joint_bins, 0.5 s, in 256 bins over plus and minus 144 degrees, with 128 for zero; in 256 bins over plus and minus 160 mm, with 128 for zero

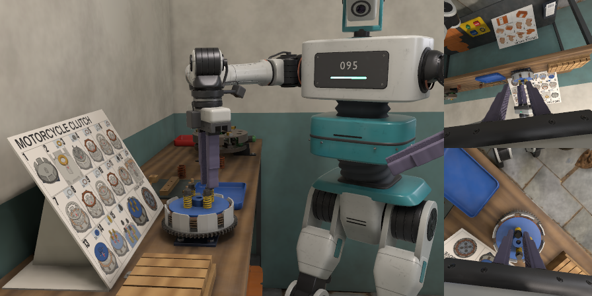R joints 88 23 -80 72 -95 98 -109, 557 -139 939, 0 0 -100, 40 92 0, 24. L joints 4 47 16 121 101 -82 -41, 415 216 997, 33 -80 -50, 92 38 0, 40. Torso joints 343. Base. Camera 1229 463 1196, -75 -63 -20, -64 77 -2

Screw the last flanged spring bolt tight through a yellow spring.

128 128 128 128 128 128 116 0 128 128 128 128 128 128 128 80 128 128 128 128
